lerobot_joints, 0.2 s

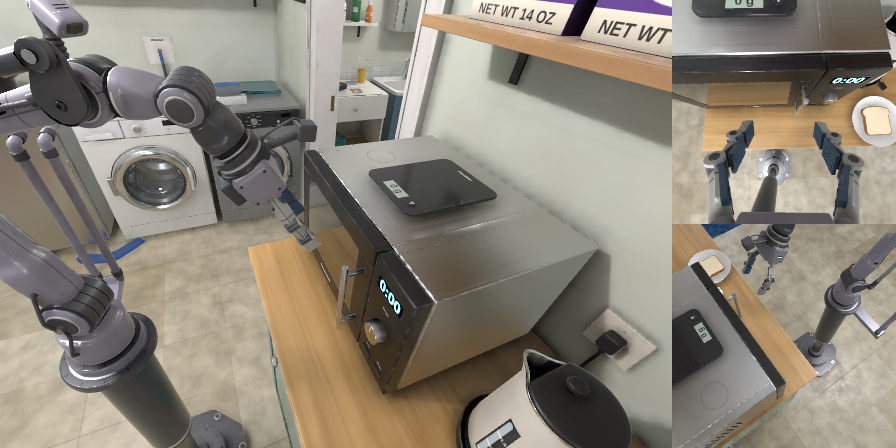R joints 22 -19 74 12 60 -22, 382 -107 1216, 53 -2 -85, -5 -100 0, 79. Camera 265 -473 1531, 34 70 -63, 92 -38 7
{"j1.pos": 21.7, "j2.pos": -18.9, "j3.pos": 73.7, "j4.pos": 11.7, "j5.pos": 59.7, "j6.pos": -22.2, "grip.pos": 74}

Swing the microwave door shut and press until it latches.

{"j1.pos": 22.8, "j2.pos": -20.2, "j3.pos": 71.5, "j4.pos": 12.3, "j5.pos": 60.4, "j6.pos": -23.3, "grip.pos": 100}
